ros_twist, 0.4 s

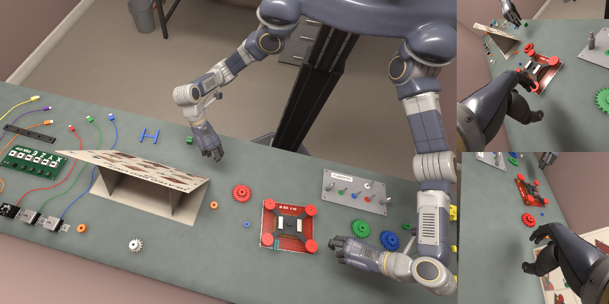R 382 -314 105, 0 0 -100, 59 81 0, 53, tips 15 12 124, 24 80 125, 6 81 125, -10 40 66, -21 39 60. L 585 199 114, 0 0 -100, 23 97 0, 54, tips 15 -12 124, 24 -81 125, 6 -81 125, -10 -40 66, -21 -39 60. Base. Camera 789 -143 921, -45 -12 -88, -32 95 3

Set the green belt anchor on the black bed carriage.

right_twist: {linear: {x: -0.049, y: -0.113, z: -0.001}, angular: {x: -0.01, y: -0.02, z: 0.72}}
right_gripper: {position: 0.053}
right_thumb: {thumb_x: 0.000, thumb_y: 0.000, thumb_z: 0.000}
right_index: {index_x: 0.000, index_y: 0.000, index_z: 0.000}
right_middle: {middle_x: 0.000, middle_y: 0.000, middle_z: 0.000}
right_ring: {ring_x: 0.000, ring_y: 0.000, ring_z: 0.000}
right_little: {little_x: 0.000, little_y: 0.000, little_z: 0.000}
left_twist: {linear: {x: 0.000, y: -0.001, z: 0.000}, angular: {x: 0.00, y: 0.00, z: 0.00}}
left_gripper: {position: 0.054}
left_thumb: {thumb_x: 0.000, thumb_y: 0.000, thumb_z: 0.000}
left_index: {index_x: 0.000, index_y: 0.000, index_z: 0.000}
left_middle: {middle_x: 0.000, middle_y: 0.000, middle_z: 0.000}
left_ring: {ring_x: 0.000, ring_y: 0.000, ring_z: 0.000}
left_little: {little_x: 0.000, little_y: 0.000, little_z: 0.000}
cmd_vel: {linear: {x: 0.000, y: 0.000}, angular: {z: 0.000}}
